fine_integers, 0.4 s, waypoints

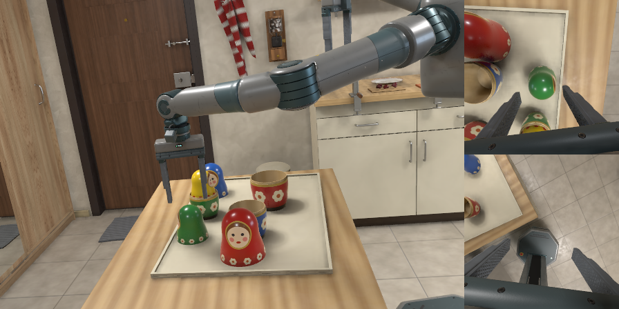R 442 12 1311, 0 0 -100, 0 -100 0, 128. L 544 720 993, 0 0 -100, 72 69 0, 86. Base. Camera -365 1520 1461, 64 -71 -29, -76 -64 -11
44210,1190,131100,31396,-5,-34,12800,54369,72042,99319,-12337,-28860,28,8641,0,0,0

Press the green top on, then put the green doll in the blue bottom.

44242,1201,131092,31391,-4,-53,12800,54305,72214,92677,-12336,-28868,8,8641,5,-9,-5
